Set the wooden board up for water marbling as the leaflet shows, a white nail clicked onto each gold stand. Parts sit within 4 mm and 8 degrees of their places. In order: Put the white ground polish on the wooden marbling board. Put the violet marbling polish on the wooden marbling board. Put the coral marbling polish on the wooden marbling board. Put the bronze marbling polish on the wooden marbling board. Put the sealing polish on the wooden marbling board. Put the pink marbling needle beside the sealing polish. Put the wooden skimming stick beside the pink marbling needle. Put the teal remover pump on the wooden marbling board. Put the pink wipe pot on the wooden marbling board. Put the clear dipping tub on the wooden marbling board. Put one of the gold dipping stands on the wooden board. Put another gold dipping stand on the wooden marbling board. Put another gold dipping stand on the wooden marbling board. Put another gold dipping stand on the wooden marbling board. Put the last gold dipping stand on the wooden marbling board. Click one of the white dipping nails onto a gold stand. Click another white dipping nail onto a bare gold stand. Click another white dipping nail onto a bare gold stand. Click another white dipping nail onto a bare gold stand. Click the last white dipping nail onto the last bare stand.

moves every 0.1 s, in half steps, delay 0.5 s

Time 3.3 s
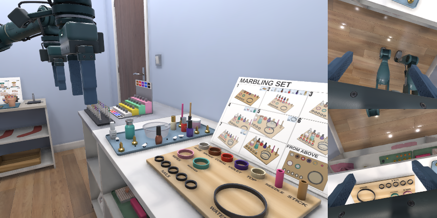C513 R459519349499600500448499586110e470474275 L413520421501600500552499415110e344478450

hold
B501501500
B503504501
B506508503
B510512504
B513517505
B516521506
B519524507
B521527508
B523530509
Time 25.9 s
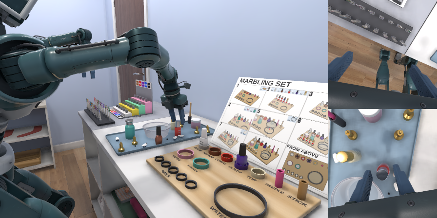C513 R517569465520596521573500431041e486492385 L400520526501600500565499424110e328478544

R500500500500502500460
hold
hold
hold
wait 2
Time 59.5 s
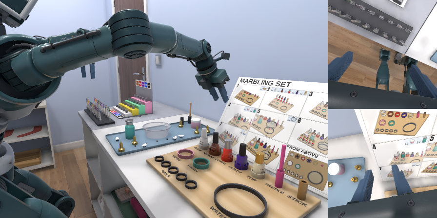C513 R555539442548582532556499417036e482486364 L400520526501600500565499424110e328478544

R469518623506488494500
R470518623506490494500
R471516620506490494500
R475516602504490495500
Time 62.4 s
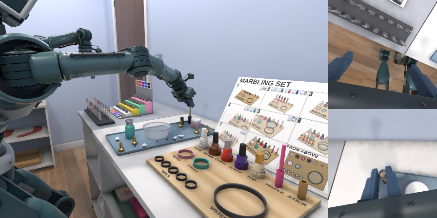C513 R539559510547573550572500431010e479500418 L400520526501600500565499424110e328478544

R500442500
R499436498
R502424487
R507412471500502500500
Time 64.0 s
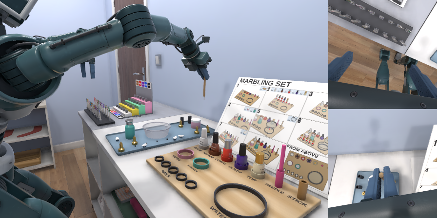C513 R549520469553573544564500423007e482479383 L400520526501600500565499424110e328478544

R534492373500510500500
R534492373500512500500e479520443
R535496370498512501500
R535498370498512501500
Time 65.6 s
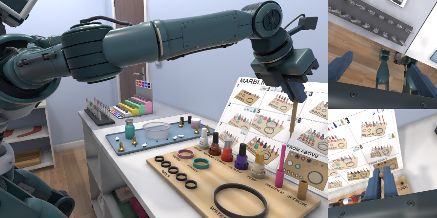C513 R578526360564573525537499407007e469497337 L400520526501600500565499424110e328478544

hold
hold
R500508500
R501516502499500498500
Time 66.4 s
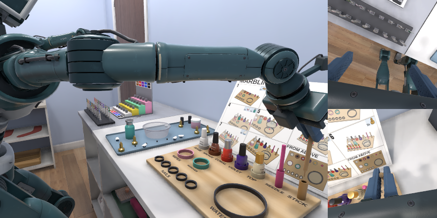C513 R581543351564573523534499406007e470501337 L400520526501600500565499424110e328478544

R500534500
R500534500
R500530500
R500524500
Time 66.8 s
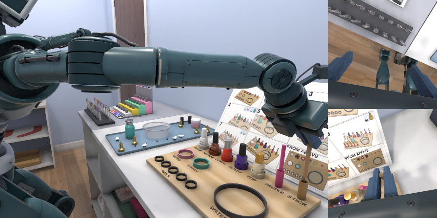C513 R581547351565573522534499406007e470501337 L400520526501600500565499424110e328478544

R500514500
hold
R500502500
hold
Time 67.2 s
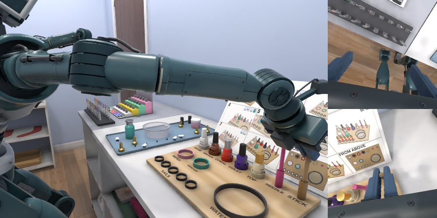C513 R581554351565573522534498406007e471503338 L400520526501600500565499424110e328478544

R500502500500500500540
R500502500500500500540
R500502500500500500540
R500500500500500500540
hold
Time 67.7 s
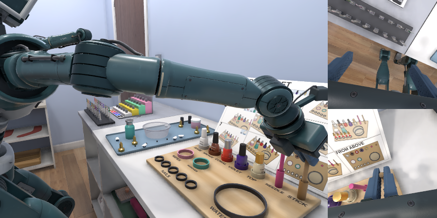C513 R581557351565573522534498406007e471503338 L400520526501600500565499424110e328478544

hold
hold
hold
R500494500
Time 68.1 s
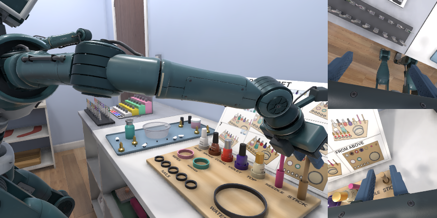C513 R581557351565573522534498406033e471503338 L400520526501600500565499424110e328478544

R499470503
R492444506501500502500
R472434524500500504500
R450438543498502505500
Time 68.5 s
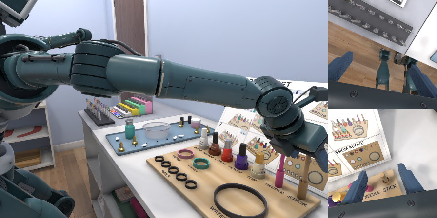C513 R581557351565573522534498406060e471503338 L400520526501600500565499424110e328478544

R431454562497502506500
R417472574495502507500
R411490579496502509500
R408502583497502511500
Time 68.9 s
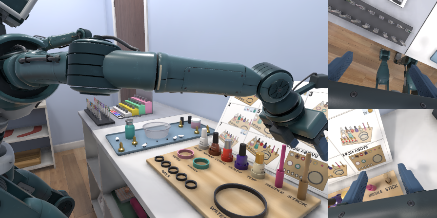C513 R579549352564573522534499406060e470502337 L400520526501600500565499424110e328478544

R410512582497502511500e485514490
R409516585497502511500e491510496
R409518585497500511500e499502503
R407518589498500510500e508494507
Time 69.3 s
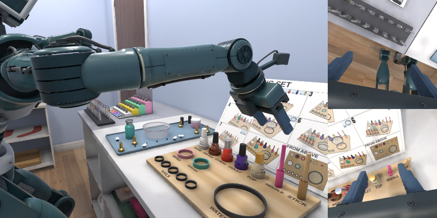C513 R564541367561577520533498406060e462505328 L400520526501600500565499424110e328478544

R408520586499500512500
R409520585498500513500
R408518586497500511500
R409518585497502511500
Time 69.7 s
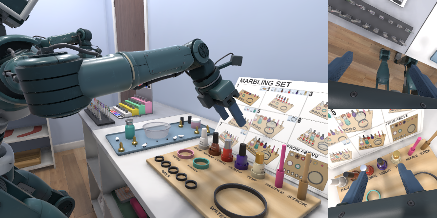C513 R545543385556581517532498405060e459508325 L400520526501600500565499424110e328478544

R411518584497502511500
R409518585497500511500e546460561
R408518586499500512500e547454570
R409514585499500512500
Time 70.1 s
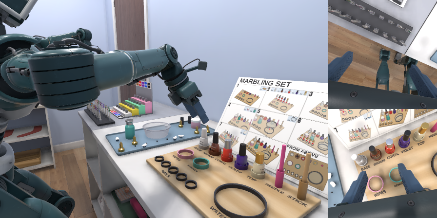C513 R525546403550585516531499405060e461505328 L400520526501600500565499424110e328478544

R408518583497500511500
R409516585497500511500
R409516585498502510500e535466615
R409516585499502512500e525472623
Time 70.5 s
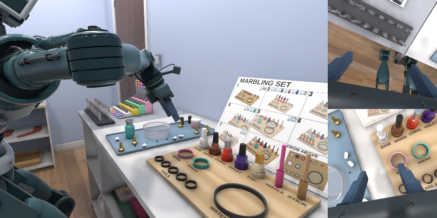C513 R505550421543589513530499405060e470499338 L400520526501600500565499424110e328478544

R410514582499500512500e515478621
R416514577498500510500e507486614
R433520561499500507500e502498592
R456522541499500507500e497504563
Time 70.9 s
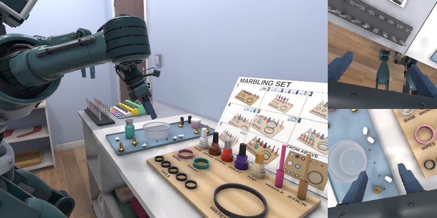C513 R486553439537592510529499404060e480490358 L400520526501600500565499424110e328478544

R479514520e498504530
hold
hold
hold
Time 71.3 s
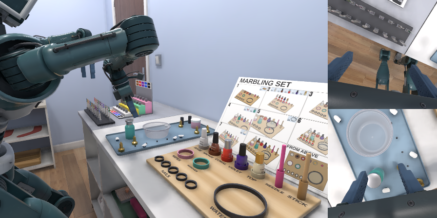C513 R467557456531595509529499404060e484485384 L400520526501600500565499424110e328478544

R500518500
R499538498
R499552498
R500554500
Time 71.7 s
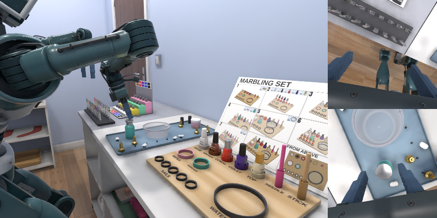C513 R463559460528596508528500404060e484485393 L400520526501600500565499424110e328478544

R501550502
R500538500
R500520500
R500506500
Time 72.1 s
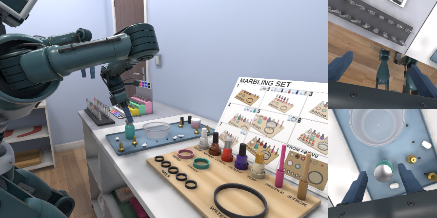C513 R463564460528596508529500404060e484488394 L400520526501600500565499424110e328478544

hold
hold
R500500500500500500460
R500500500500500500460
